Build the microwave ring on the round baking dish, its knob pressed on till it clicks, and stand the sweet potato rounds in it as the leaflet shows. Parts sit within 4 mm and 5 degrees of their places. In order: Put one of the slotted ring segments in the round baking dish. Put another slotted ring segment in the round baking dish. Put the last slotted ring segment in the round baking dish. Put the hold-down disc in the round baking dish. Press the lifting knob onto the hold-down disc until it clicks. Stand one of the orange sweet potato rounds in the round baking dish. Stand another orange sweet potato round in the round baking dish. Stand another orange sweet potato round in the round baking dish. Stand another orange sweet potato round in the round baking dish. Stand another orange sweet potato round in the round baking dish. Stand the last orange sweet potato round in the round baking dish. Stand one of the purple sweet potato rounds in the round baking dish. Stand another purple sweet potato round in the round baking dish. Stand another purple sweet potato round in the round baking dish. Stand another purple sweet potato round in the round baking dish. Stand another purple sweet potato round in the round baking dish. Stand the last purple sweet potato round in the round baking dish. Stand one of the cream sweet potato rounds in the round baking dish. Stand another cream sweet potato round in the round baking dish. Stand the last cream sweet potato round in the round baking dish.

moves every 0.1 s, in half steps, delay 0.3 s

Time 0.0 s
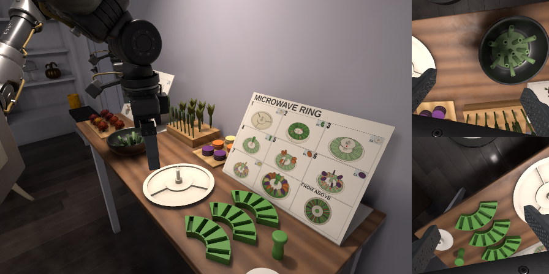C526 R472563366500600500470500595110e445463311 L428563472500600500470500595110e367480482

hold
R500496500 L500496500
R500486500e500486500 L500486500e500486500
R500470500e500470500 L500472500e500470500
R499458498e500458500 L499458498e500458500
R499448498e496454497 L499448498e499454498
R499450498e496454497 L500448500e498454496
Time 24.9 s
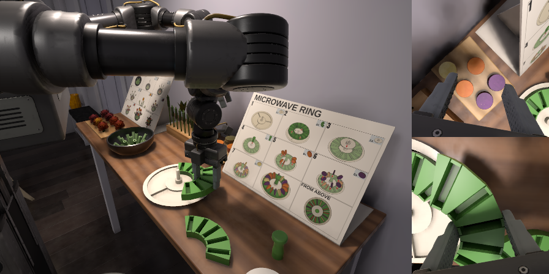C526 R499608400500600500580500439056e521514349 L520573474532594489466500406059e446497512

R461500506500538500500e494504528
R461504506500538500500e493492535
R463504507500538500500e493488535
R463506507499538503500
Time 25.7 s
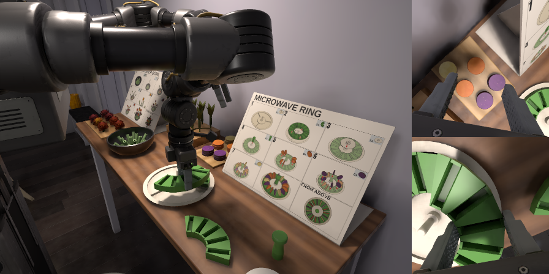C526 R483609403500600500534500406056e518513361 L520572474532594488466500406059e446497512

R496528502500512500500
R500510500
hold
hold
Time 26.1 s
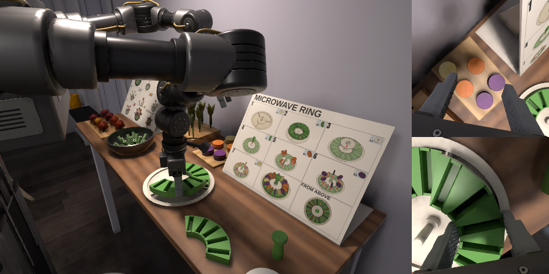C526 R479616404500600500514500401056e516520364 L520572474532594489466500406059e446497512

R500508500
R500518500502502499500
R500522500
R502520499500500500513
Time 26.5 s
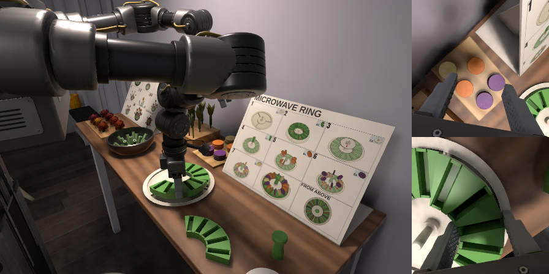C526 R479617404500600500514500401056e516521364 L520572474532594489466500406059e446497512

R502512499
hold
R498500501
R498496501
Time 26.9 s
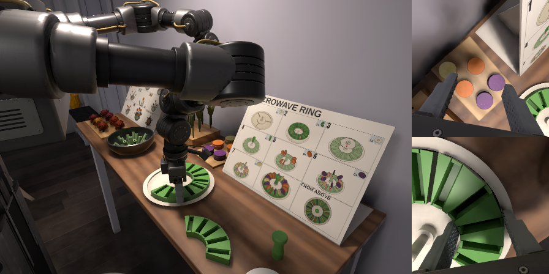C526 R479621404500600500513500401066e516524364 L520573474532594489466500406059e446497512

R499476498500502500500
R502454495500506500500
R513448480500518500500
R523456464500528500500
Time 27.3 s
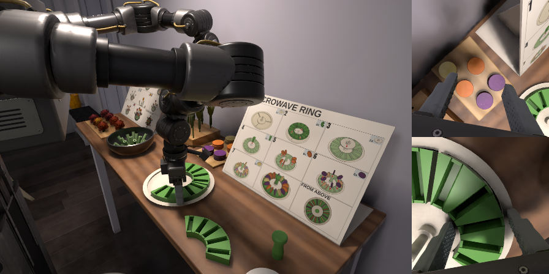C526 R479621404500600500513500401069e516525364 L520573474532594488466500406059e446497512

R531470454500534500500
R532482451500538500500e514480442
R532490451500538500500e513480440
R532494451498538501500e510486439
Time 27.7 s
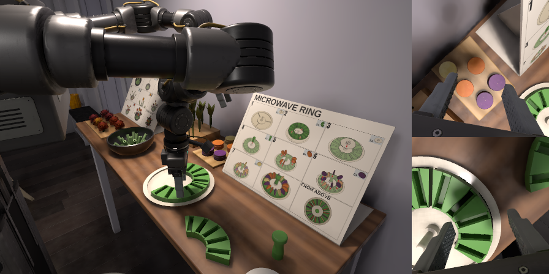C526 R482611399500600501498501400069e518517359 L520572474532594488466500406059e446497512

R532496451498536501500
R531498449500536500500
R531500449500536500500
R532502451500538500500
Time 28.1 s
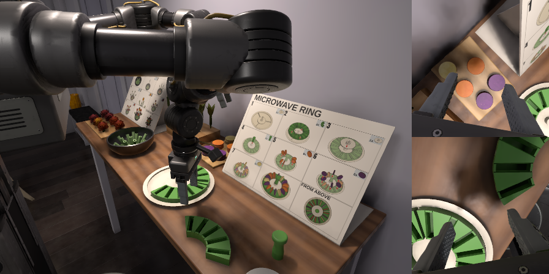C526 R489609388500600500470500405069e521514346 L520573474532594488466500406059e446497512

R532502451500538500500
R530504452500538500500
R529510455500536500500
R528516457500534500500
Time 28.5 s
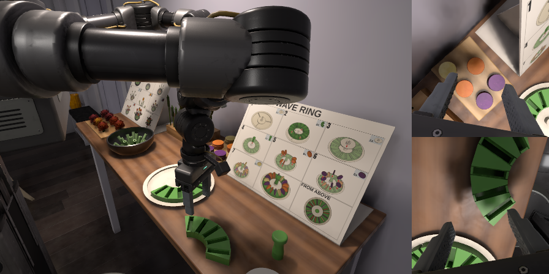C526 R495609377500600501445500416069e521513331 L520572474532594489466500406059e446497512

R520528468500528500500
R510536484500520500500
R504526494498510501500
hold
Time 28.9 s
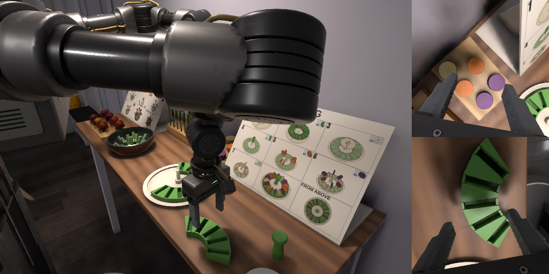C526 R501611368500600501425500433069e519514318 L520572474532594489466500406059e446497512

hold
hold
hold
hold
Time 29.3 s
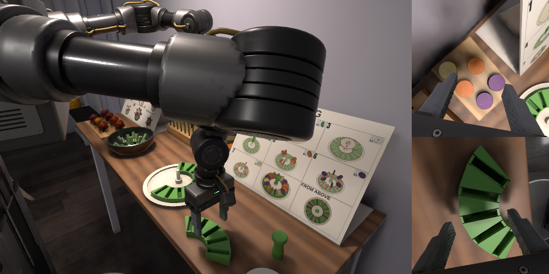C526 R502616367499600500421499438069e519518315 L520573474532594488466500406059e446497512

R500514500
R500528500e500512504
R500534500
R500530500501502497500
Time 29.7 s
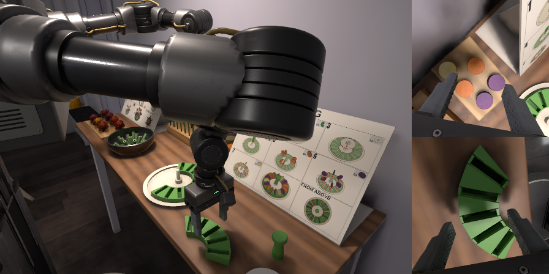C526 R502616366500600500421500438069e519518315 L520572474532594489466500406059e446497512

R499520498
R500506500500500500500
hold
R500500500500500500460
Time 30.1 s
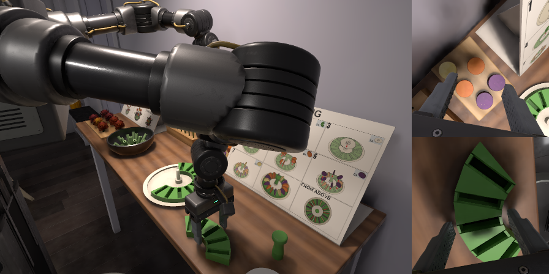C526 R502623366500600500421500439069e518522317 L520573474532594489466500406059e446497512

R500500500500500500460
R500500500500500500460
R500500500500500500460
R498500501500500500490
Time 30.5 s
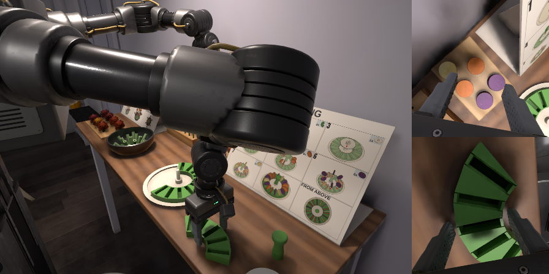C526 R502623366500600500421500439069e518522317 L520573474532594489466500406059e446497512

R498500501500500500490
R500496500500500500490
R499476498500498500500
R498452501500496500500
R493438508500488500500
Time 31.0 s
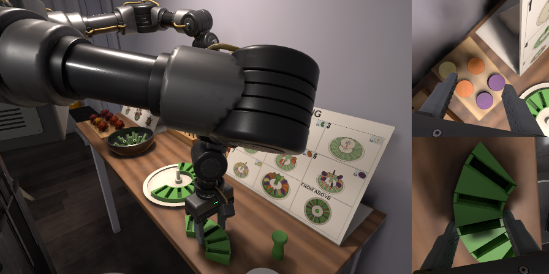C526 R502623367500600500421500439056e518522317 L520572474532594489466500406059e446497512

R486434518500480500500
R479446530500472500500
R476462537498466501500
R473474540498462501500
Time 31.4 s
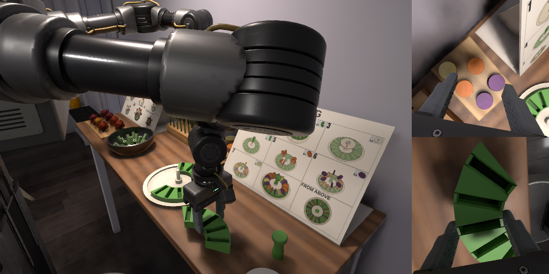C526 R501613367500600500425501434056e519517316 L520572474532594489466500406059e446497512

R471480541500462500500e505484560
R471484541500462500500e504488558
R468488540500462500500e502490559
R469490542500462500500
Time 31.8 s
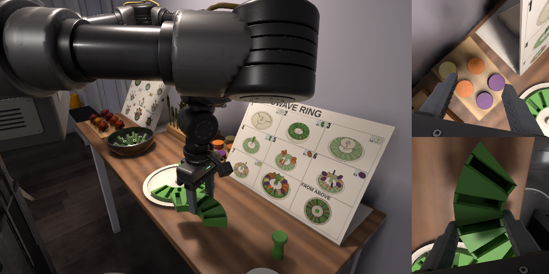C526 R496605375500600500444500417056e521511325 L520573474532594489466500406059e446497512

R471492541500464500500
R472492543500464500500
R471492541500462500500e492482566
R469494542500462500500e490472570
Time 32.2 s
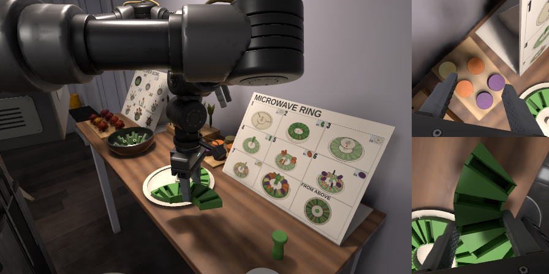C526 R490603384500600500470500405056e522509338 L520572474532594489466500406059e446496512

R469496542501462502500e488482562
R471496541501464502500e488492553
R471496541500464500500
R471498541502462499500
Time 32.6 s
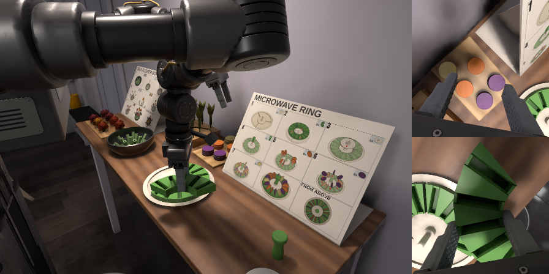C526 R484602393500600500497500400056e520506352 L520573474532594489466500406059e446497512

R469498542502462499500
R469498542500464500500
R471498541500462500500
R471500541500462500500
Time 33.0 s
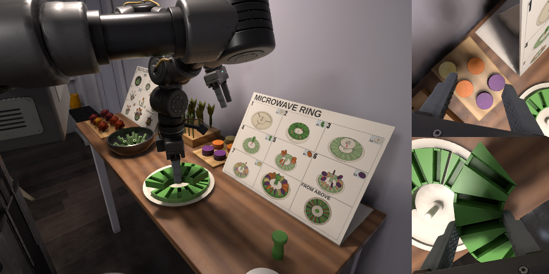C526 R478601402500600500525500403056e517505364 L520573474532594489466500406059e446497512

R470502539500462500500
R471502541500462500500
R471502541500464500500
R471504541500464500500e472498547
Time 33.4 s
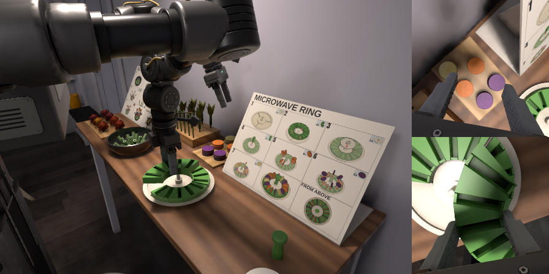C526 R472601411500600500551500414056e513505375 L520572474532594489466500406059e446497512

R473508540502462499500e471498545
R472512538502462499500
R472516538500462500500
R475532535500464500500e474532533
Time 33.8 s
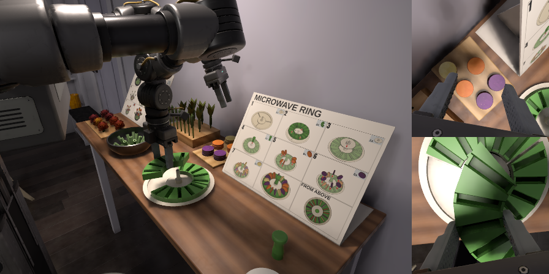C526 R466602420500600500572500431056e508505385 L520572474532594489466500406059e446497512

R479546530501466502500e480550523
R486556518501476502500
R496554506502486499500
R499538498
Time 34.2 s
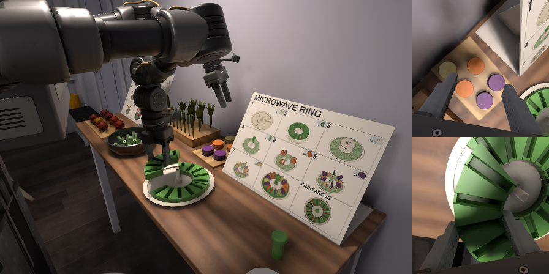C526 R460608428500600500588500453056e502508394 L520573474532594489466500406059e446497512

hold
hold
hold
hold
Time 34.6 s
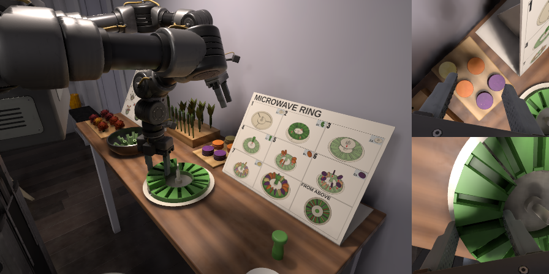C526 R459617429500600500592500462056e500518396 L520573474532594489466500406059e446497512

R498508501
R497518499
R497522499
R500520500498500501513
R500512500
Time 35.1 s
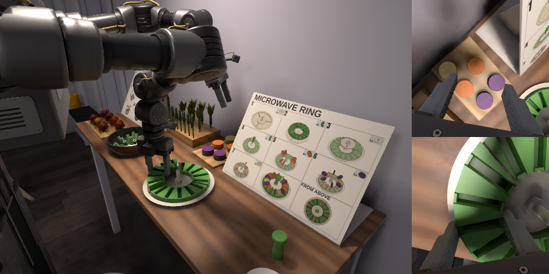C526 R459618430500600501592500462056e500518395 L520573474532594489466500406059e446497512

hold
hold
R500496500
R501474497
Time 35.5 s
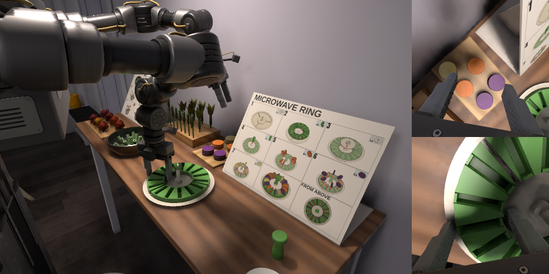C526 R459621429500600500592500462069e499522396 L520573474532594488466500406059e446497512

R506454490
R525452465502498499500
R545462438500496500500
R558476423
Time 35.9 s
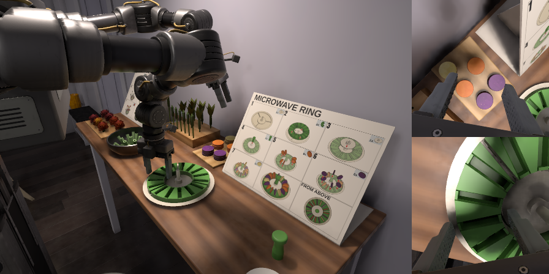C526 R459618429499600500592501462069e500520395 L520573474532594488466500406059e446497512

R561484416500498500483
R561490416500496500500e547480410
R562492414e544478403
R564496413497496499500
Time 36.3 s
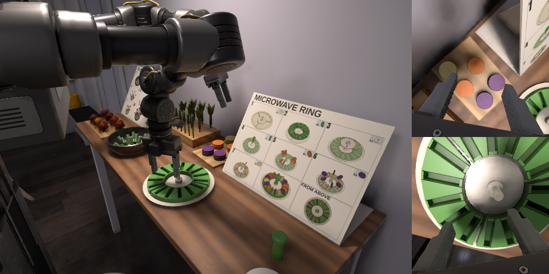C526 R469611416500600500593500463069e508513384 L520572474532594488466500406059e446497512

R564496413
R565498410500498500500
R566500407500496500500
R567500409500496500500e512486378
